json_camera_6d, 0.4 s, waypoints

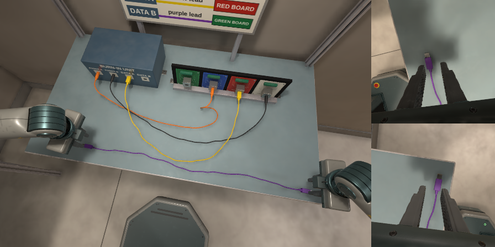R 437 217 649, 22 35 91, -16 93 -32, 31. L -390 63 714, -19 27 95, 26 -91 31, 31. Base. Camera 769, -2 -33 -94
{"right": {"position": [0.437, 0.217, 0.649], "rotation": [0.963, 0.075, -0.259, -0.158, 0.934, -0.319], "gripper": 0.031}, "left": {"position": [-0.390, 0.063, 0.714], "rotation": [-0.946, -0.307, -0.100, 0.264, -0.914, 0.309], "gripper": 0.031}, "base": [0.000, 0.000, 0.000]}

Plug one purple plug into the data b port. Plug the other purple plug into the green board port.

{"right": {"position": [0.445, 0.250, 0.703], "rotation": [0.957, 0.112, -0.269, -0.198, 0.926, -0.320], "gripper": 0.031}, "left": {"position": [-0.397, 0.093, 0.773], "rotation": [-0.961, -0.250, -0.120, 0.202, -0.927, 0.318], "gripper": 0.031}, "base": [0.000, 0.000, 0.000]}
